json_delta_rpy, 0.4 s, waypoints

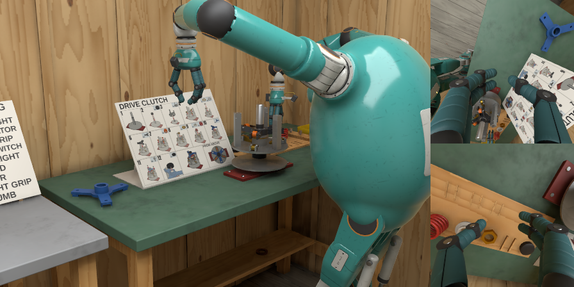R 500 -259 100, -8 8 -99, -34 94 10, 56, tips 0 -37 146, 12 36 147, -12 36 147. L 401 349 314, 1 0 -100, 97 24 1, 19, tips 0 19 145, 12 -17 147, -12 -17 147. Base. Camera -708 1471 604, 64 -72 -26, -75 -66 -1

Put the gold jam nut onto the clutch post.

{"right": {"position": {"x": 87.8, "y": -5.0, "z": -33.2}, "rotation": {"roll": -4.7, "pitch": -3.7, "yaw": 29.6}, "thumb": {"thumb_x": 0.0, "thumb_y": 0.0, "thumb_z": 0.2}, "index": {"index_x": 0.0, "index_y": 0.1, "index_z": 0.0}, "middle": {"middle_x": 0.0, "middle_y": -0.1, "middle_z": 0.1}}, "left": {"position": {"x": -0.3, "y": 0.0, "z": 0.0}, "rotation": {"roll": -0.1, "pitch": 0.0, "yaw": 0.0}, "thumb": {"thumb_x": 0.0, "thumb_y": 0.1, "thumb_z": 0.0}, "index": {"index_x": 0.0, "index_y": -0.1, "index_z": -0.1}, "middle": {"middle_x": 0.0, "middle_y": -0.3, "middle_z": 0.1}}, "base": {"forward": -0.1, "left": 0.1, "turn_left": 0.0}}
